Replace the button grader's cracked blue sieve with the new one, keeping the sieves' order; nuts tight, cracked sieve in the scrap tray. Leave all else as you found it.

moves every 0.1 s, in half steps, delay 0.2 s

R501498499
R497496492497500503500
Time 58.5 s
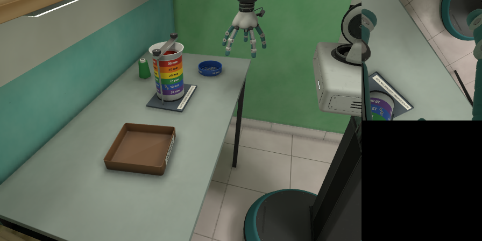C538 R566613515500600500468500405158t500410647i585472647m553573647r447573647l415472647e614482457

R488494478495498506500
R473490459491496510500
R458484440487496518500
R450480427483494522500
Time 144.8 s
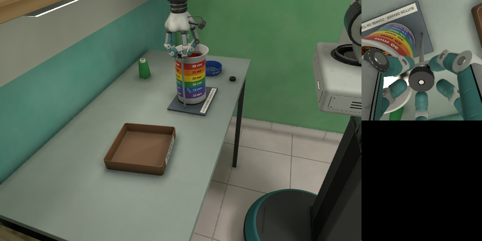C538 R500601481500600500401500516042t500471646i527491646m517523646r482523647l473491646e586493450

R503498500500606500500
R501498501500604500500
R503498503500604500500
R504498501500606500500
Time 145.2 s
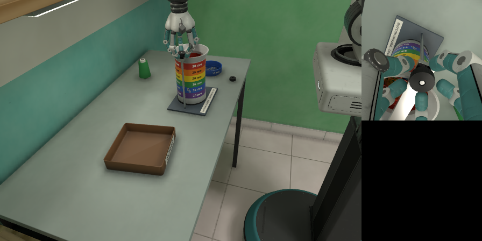C538 R500601481500600500451500587042t500471646i527491646m517523646r482523647l473491646e586493450

R504498501500606500500
R503498500501604501500
R501498501501604501500
R503498500499606501500
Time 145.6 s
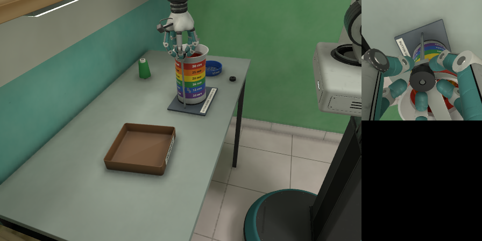C538 R500601481500600500528500596042t500471646i527491646m517523646r482523647l473491646e587493450

R503498503499606501500
R503498503500606500500
R504498501500606500500
R503498500500604500500
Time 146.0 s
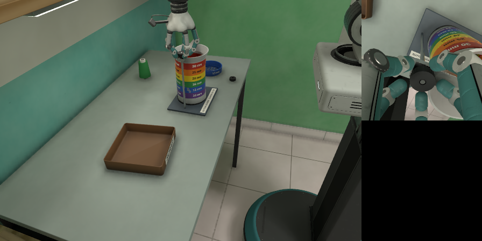C538 R500601481500600500588500547042t500471646i527491646m517523646r482523647l473491646e587493450

R503498500500576500500
R501498501500534500500
hold
hold
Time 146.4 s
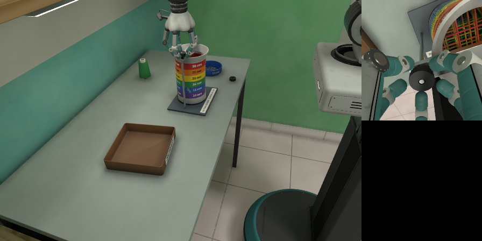C538 R500601481500600500599500485042t500471646i527491646m517523646r482523647l473491646e586493450

R504498501500500500500
hold
Rt500502500i498500500m500499500r502498500l501500500
R504500501t500505500i496501500m498497500r503496500l504501500
R504502501i496501500m496494501r503496500
R504500501500498500500t500505500i495502500m498497500r503496500l504502500
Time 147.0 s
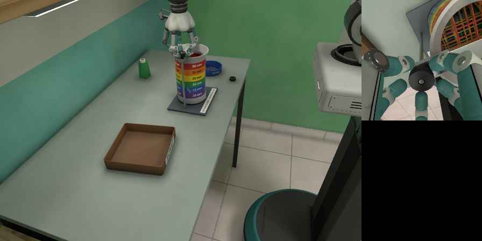C538 R500601481500600500599500484040t500472646i526491646m517523646r483523647l473491646e586493450

R503498500500496500500t500505500i495502500m497496500r503496500l504502500
R503498500500494500500t500499500m497497500r503496500l504502500
R504498501500482500500t500502499i499500499m499499499r501499499l501500499
R504500501500446500500t500506497i493502496m496495496r504495496l505502497
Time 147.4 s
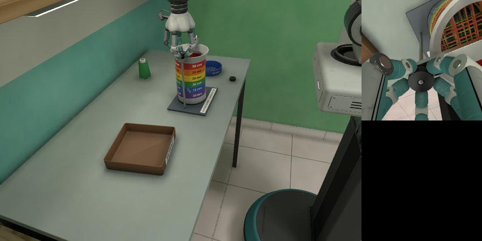C538 R500601481500600500599500486029t500477647i522493647m513518647r487518647l478493646e586493450

R503500500499412501500t500511495i488503493m494491494r507491494l511504494
R503498500499398501500t500512495i486504493m492489493r508489493l513505493
R504496501500396500500
R503496500500394500500t500510495i486503493m493488493
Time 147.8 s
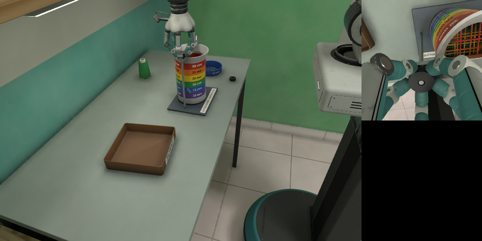C538 R500601481500600500595500533026t500478646i520494646m512517646r489516645l480493645e587493450

R503496500500394500500
R506496500500394500500l511505494
R504496498500394500500
R504496498500394500500
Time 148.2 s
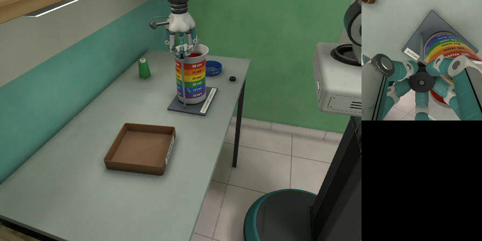C538 R500601481500600500552500586025t500479646i520494646m512517645r489516645l480493645e587493450

R504496498500394500500
R504496498500394500500
R504496498500394500500
R506496500500396500500
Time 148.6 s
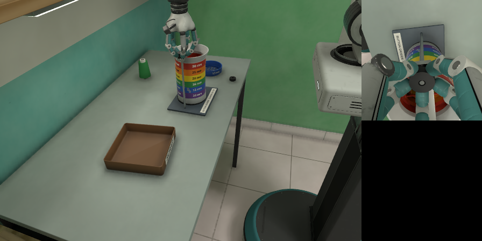C538 R500601481500600500474500597025t500479646i520494646m513517646r489516645l480494645e587493450

R506496500500396500500
R506496500501394499500
R506496500501394499500i486502493r506488493
R506496500499394499500
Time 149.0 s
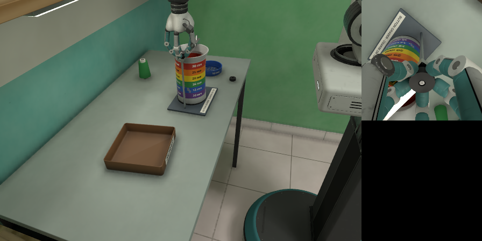C538 R500601481499600500409499541026t500479646i520495646m512518646r489517645l480494645e587493450

R506496500499394499500
R506496500500394500500
R506496500500394500500
R506496500500396500500
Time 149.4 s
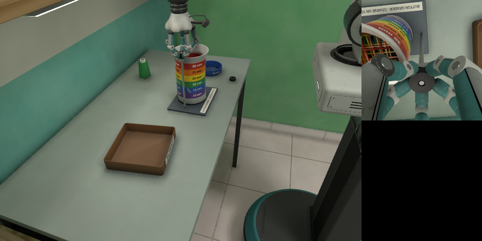C538 R500601481500600500404500472026t500479646i520495646m512518646r488516646l480494645e587493450

R506496500500396500500
R506496500500394500500
R506496500501394499500
R504496501501394501500m495487493r508489493l512507493
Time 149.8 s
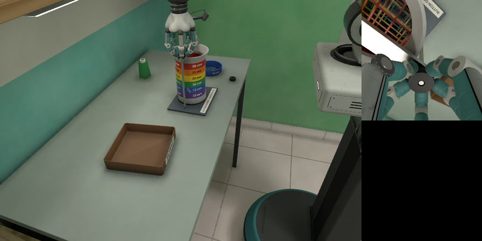C538 R500601481500600500461500408025t500479646i519495645m512517645r488516646l479493645e587493450

R504496501500394500500
R504496501500394500500
R504496501500394500500
R504496501500396500500
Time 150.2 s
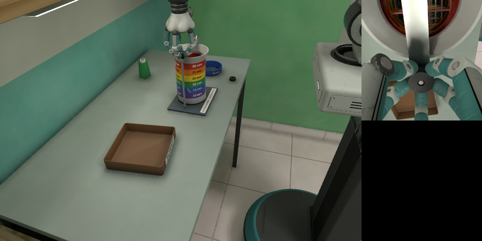C538 R500601481500600500530500405025t500478646i519494646m512517645r488516645l479493645e587493450

R504496501500426500500
R504496501500468500500
hold
hold
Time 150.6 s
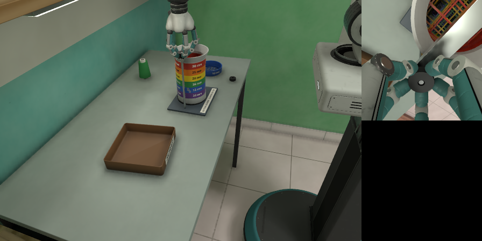C538 R500601481500600500585500447025t500478646i520494646m512517645r488516645l479494645e587493450

Rt500507497i491501496m496492496r504493496l508504496
R504496501500504500500t500502499i498500499m499498499r501498499l502501499
R504496501500510500500t500499500i501500500m500501500r500501500l499500500
R504496501500520500500m500501500
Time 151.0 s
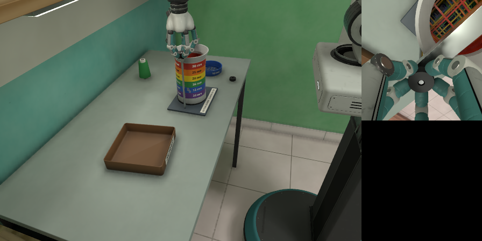C538 R500601481500600500586500449026t500478646i520493646m513517646r488516645l479493646e587493450

R504498501500552500500m501501500r499501500l499500500
R504498501500586500500t500500499i501500500
R503498503500602500500t500497500i503499500m502503500r498503500l497499500
R503498503499606501500t500495499i505498500m503504500r496505500l494499500
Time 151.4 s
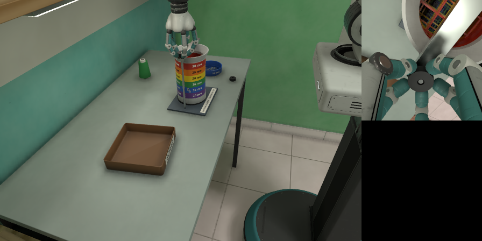C538 R500601481500600500568500427029t500476647i521493646m513518646r487517646l477493646e587493450

R503498500499606501500t500495499i505498500l495498500
R503498500500606500500t500497501m502503501r497504501l497499501
R501498501500606500500t500499501l500500501
R501498501500604500500
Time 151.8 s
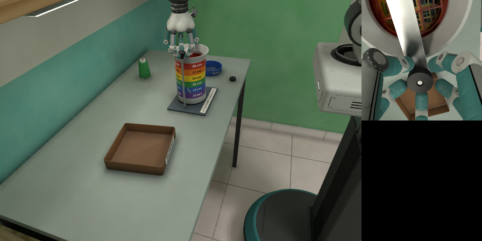C538 R501601481500600500486500401040t500470646i526491646m516522646r484522646l472491646e587493450

R501498501500604500500
R503498500500606500500
R504498501500606500500
R504498501500606500500
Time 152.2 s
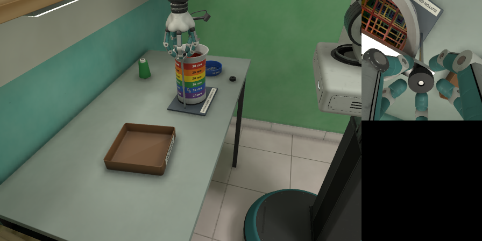C538 R500601481500600500419500441042t500470647i527491646m517523647r483523647l473491647e587493450

R503498503500604500500
R501498501499604501500
R503498500499606501500
R504498501500606500500
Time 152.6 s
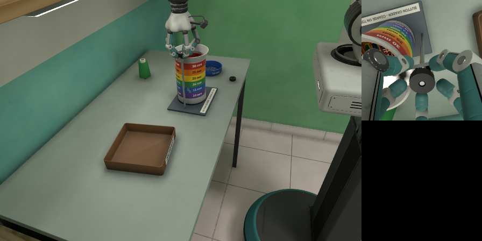C538 R500601481500600500401500516042t500470647i527491646m517523647r483523647l473491647e587493450

R504498501500604500500
R501498501500604500500
R501498501500606500500
R503498500500606500500
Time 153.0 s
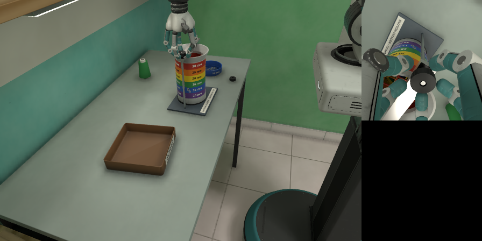C538 R500601481500600500435500576042t500470647i527491646m517523647r483523647l473491647e587493450

R504498501499606501500
R504498501499606501500
R503498503500604500500
R501498501500604500500
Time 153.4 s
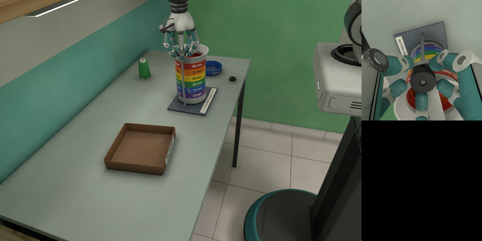C538 R500601481500600500509500600042t500470647i527491646m517523647r483523647l473491647e587493450

R503498500500606500500
R503498500500606500500
R504498501500604500500
R504498501500604500500
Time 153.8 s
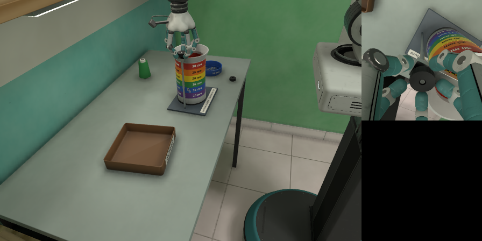C538 R500601481500600500577500563042t500470647i527491646m517523647r483523647l473491647e587493450

R504498501500606500500
R501498501501578501500
R501498501501534501500
R503498500500508500500
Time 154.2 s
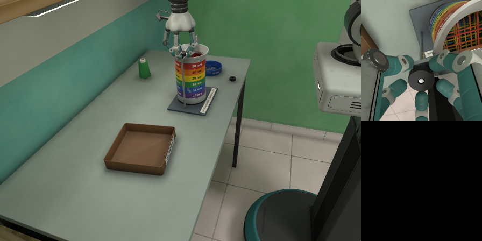C538 R500601481500600500599500487042t500470647i527491646m517523647r483523647l473491647e587493450

hold
Rt500501500i501500500l501500500
Rt500504500i497501500m498497500r502497500l504501500
R503498503t500506500i495502500m497496500r503496500l505502500
R501498501500498500500t500506500i496501501m497496500r503496500l505502500
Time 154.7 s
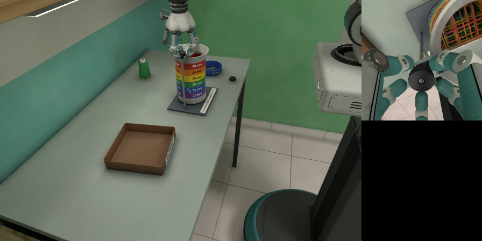C538 R500601481500600500599500484041t500471647i527491646m517523647r483523647l473491647e587493450

R501498501t500506500i496501500m497496500r503496500l506502500
R501498501500496500500i495502500m497496500r503496500
R504500501500492500500t500503498i496501498m498497498r502497498l504501498
R504500501500466500500t500506496i493503496m495493495r504494496l508502495
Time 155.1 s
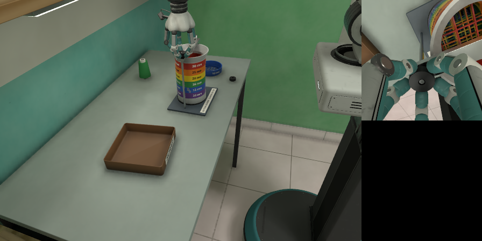C538 R500601481500600500599500485030t500477647i523492647m514519647r486519647l479493647e587493450

R504498501500426500500t500507496i492503495m494491494r505493495l510503494
R504498501500402500500r504495497
R504496501500396500500t500508496i491503495m494491494r505494496l511505494
R504496501500394500500t500509495i489503494m493489493r506492495l513505493
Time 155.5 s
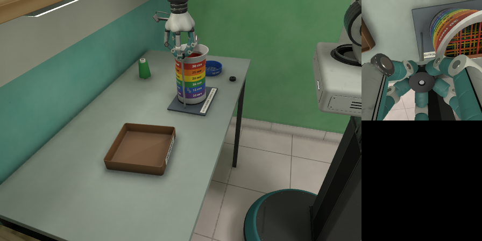C538 R500601481500600500595500532026t500478646i520493645m513518646r488516645l480493646e587493450

R504496501500394500500t500510495i488503494m492488493l514506492
R504496501500394500500
R504496501500394500500
R503496500500394500500t500509496l513505493
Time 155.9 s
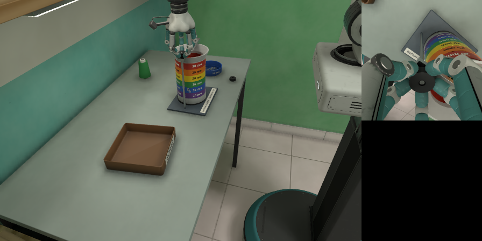C538 R500601481500600501552500586026t500479646i520493645m513518646r488516645l480494646e587493450

R503496500500394500500
R503496500499394499500
R503496500499396499500
R503496500500396500500
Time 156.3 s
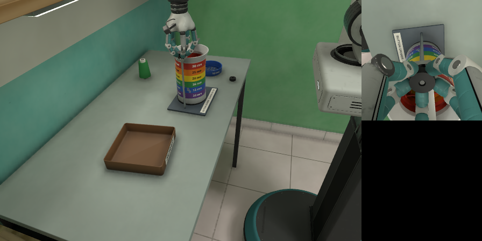C538 R500601481500600500465500594026t500479646i520494645m513518646r488517645l480494646e587493450

R504496501500394500500
R503496500500394500500
R503496500500394500500
R504496501500394500500
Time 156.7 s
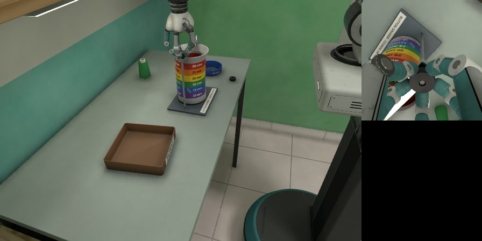C538 R500601481500600500413500550026t500479646i520494645m513518646r488517645l480494646e587493450

R503496500500394500500m492487493r506491495l513505493
R504496498500394500500
R506496500500394500500
R504496501500396500500
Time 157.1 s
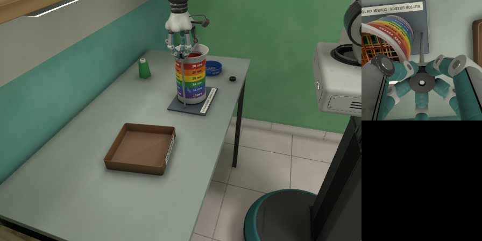C538 R500601481500600500404500472026t500479646i520494645m512518646r488517645l480494646e587493450

R504496501500396500500
R506496500500394500500i489502494m493486492l514506492
R506496500500394500500
R506496500500394500500
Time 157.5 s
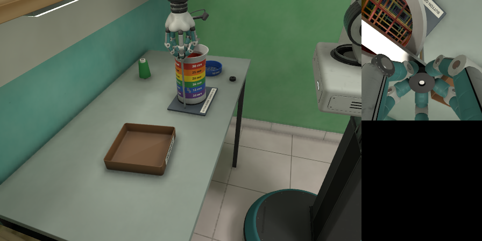C538 R500601481500600500461500408026t500479646i520494645m512518646r488517645l480494646e587493450

R506496500501394501500
R504496501501394501500
R504496501501394499500
R504496501501394499500
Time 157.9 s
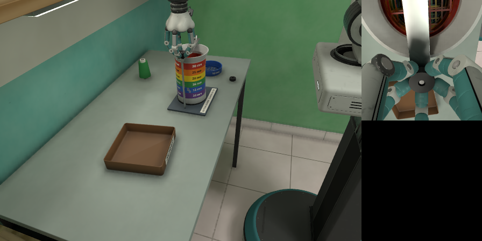C538 R500601481499600500530500405026t500479646i520493645m513517646r488516645l480494646e587493450

R504496501500408500500
R504496501500448500500
R504496501500484500500
hold
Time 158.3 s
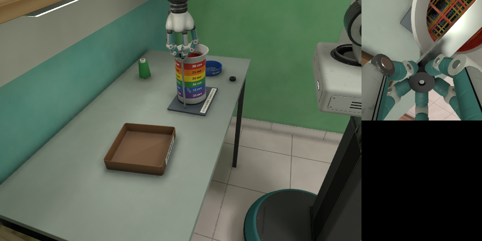C538 R500601481500600500586500448026t500479646i520493645m513517646r488516645l480494646e587493450

hold
Rt500506497i492502497m494492495r503495497l509504495
R504496501500504500500t500501499i498500499m499498499r501499499l502501499
R506496503500508500500t500499500i501500500m501500500r500501500l499500500
R506496503500518500500m501501500
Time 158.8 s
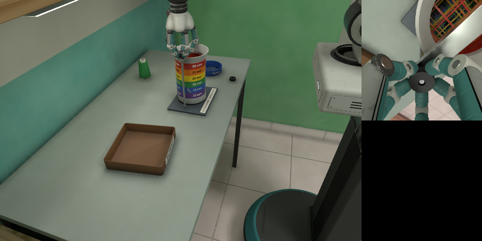C538 R500601481500600500586500448027t500478646i520493646m513517646r488517645l480493646e587493450

R506496503500552500500i501500500r499501500
R503498503500588500500t500500499m501501500l500500499
R503498503499604501500t500497499i503499500m502503500r498503500l497499499
R504498501499606501500t500494499i505499500m503504500r497504500l494498499
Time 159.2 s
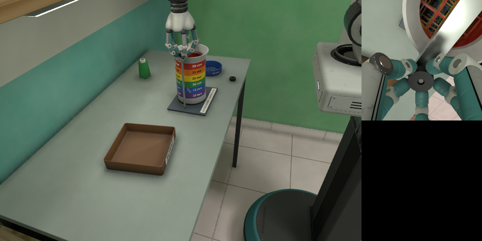C538 R500601481500600500561500421030t500476647i522492646m514518646r487518645l478493647e587493450

R504498501500606500500t500494500m502504500r496505500l495498500
R501498501500606500500t500497501i503499501r497503501l497499501
R501498501500604500500i502500501m501502501r498502501
R501498501500604500500
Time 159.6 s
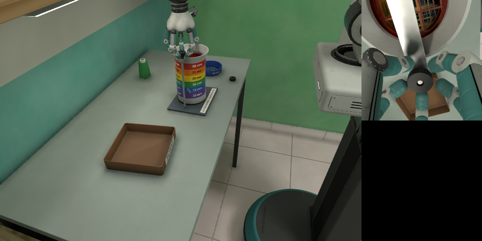C538 R501600481500600500495500400040t500471646i526491646m517522646r484522645l473491646e587493450

R503498500500606500500i501500500
R504498501500606500500
R504498501500604500500
R503498503499604501500
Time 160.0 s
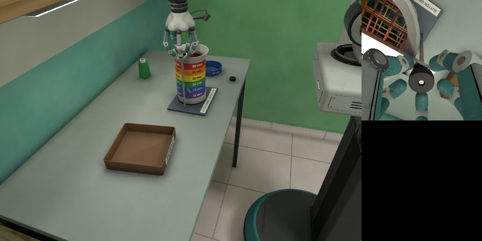C538 R500600481500600500425500433042t500470647i527491646m517523647r483523646l472491647e587493450

R501498501499606501500
R503498500500606500500
R503498500500606500500
R504498501500606500500
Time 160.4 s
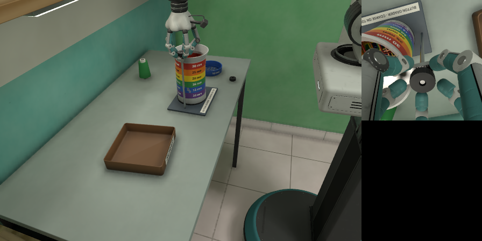C538 R500600481500600500400500507042t500470647i528491646m517524647r483523646l472491647e587493450

R503498503500604500500
R503498503500604500500
R503498500499606501500
R503498500499606501500
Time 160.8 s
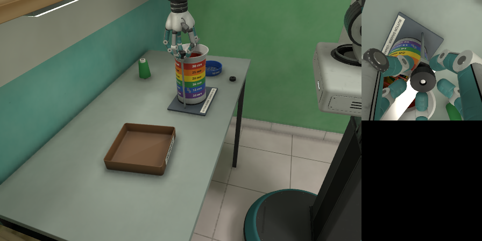C538 R500600481500600500443500582042t500470647i528491646m517524647r483523646l472491647e587493450

R504498501500604500500
R503498503500604500500
R501498501500606500500
R503498500500606500500
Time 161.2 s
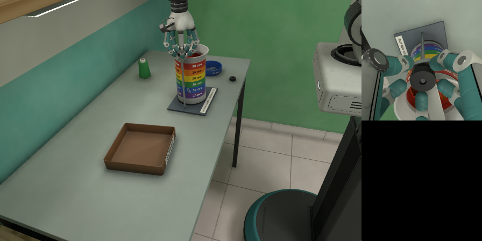C538 R500600481500600500508500600042t500470647i528491646m517524647r483523646l472491647e587493450

R503500500500604500500
R504498501501604501500
R504498501501606501500
R503498500500606500500
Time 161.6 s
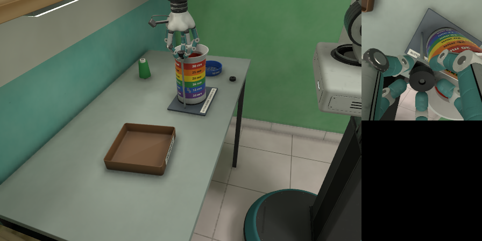C538 R500601481500600500577500564042t500470647i528491646m517524647r483523646l472491647e587493450

R501498501499604501500
R501498501500578500500
R504498501500536500500
hold
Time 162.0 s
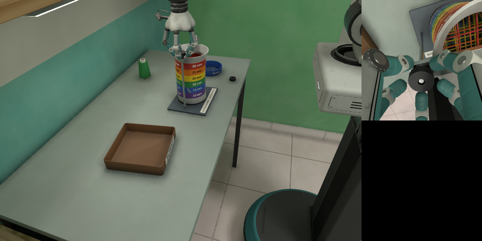C538 R500601481500600500599500487042t500470647i528491646m517524647r483523646l472491647e587493450

hold
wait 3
R501500501
hold
hold
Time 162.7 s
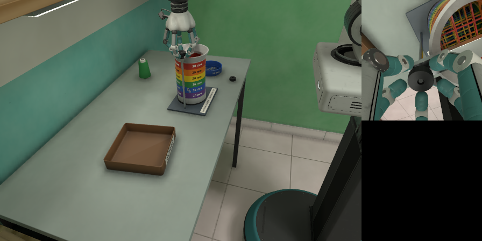C538 R500601481500600500599500484042t500470647i528491646m517524647r483523646l472491647e587493450

R504498501
hold
Rt500502500i498500500m498498500r501499500l502500500
Rt500505500i496501500m497496500r502497500l505501500
Rt500505500i496501500m496496500
R503496500500498500500t500505500i496502500m497495500r503497500l505502500
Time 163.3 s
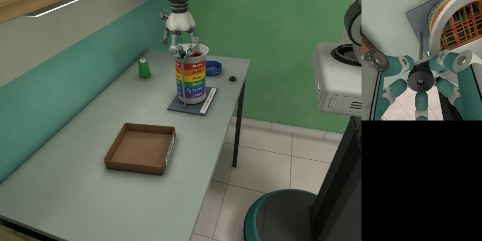C538 R500601481500600500599500484040t500472647i527491646m517523647r483523646l473491647e587493450

R503496500500496500500t500505500i496502500m497495500r503497500l505502500
R503498500500494500500t500501500i496502500r503496500
R504498501500484500500i496501500r502496500l501500499
R504498501500446500500t500506498i495501498m496494497r502496498l506502497
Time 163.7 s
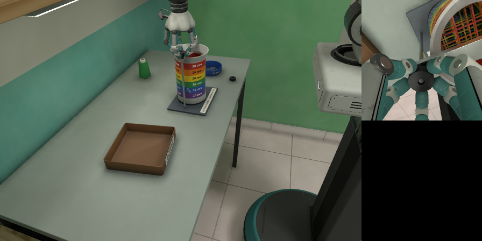C538 R500601481500600500599500486030t500476647i522493647m513518648r487519646l479493647e587493450

R504498501500412500500t500510496i491502495m493491494r505494496l511504495
R503498500500398500500t500510495i490503494m493490493r505493495l512505494
R503498500500394500500t500511494i488503493m492488492r506492494l513506493
R504498501500394500500t500511494i487504493m491487491r506491494l514506492
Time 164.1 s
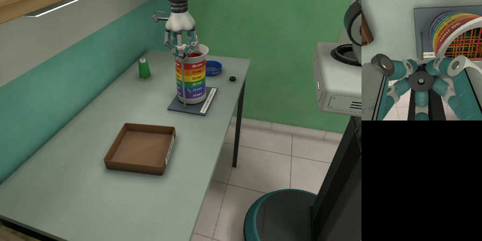C538 R500601481500600500591500541026t500478647i521494646m512517647r489516645l480493646e587493450

R504496501500394500500
R504496501500394500500m491486492
R504496501500394500500i487503493
R503496500500394500500
